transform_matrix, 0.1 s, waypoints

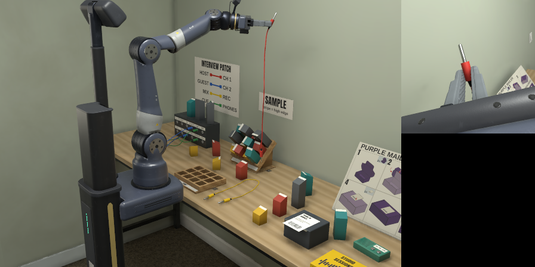R 546 -160 733, 73 -68 -7, -68 -73 -1, 13. Base. Camera -806 -1466 884, 58 75 -31, 79 -61 -1
matrix: 0.048 -0.680 0.732 0.546 -0.052 -0.733 -0.678 -0.160 0.997 -0.005 -0.071 0.733; gripper: 0.013
base: 0.000 0.000 0.000

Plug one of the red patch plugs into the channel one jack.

matrix: 0.053 -0.680 0.731 0.546 -0.058 -0.733 -0.678 -0.158 0.997 -0.007 -0.078 0.734; gripper: 0.000
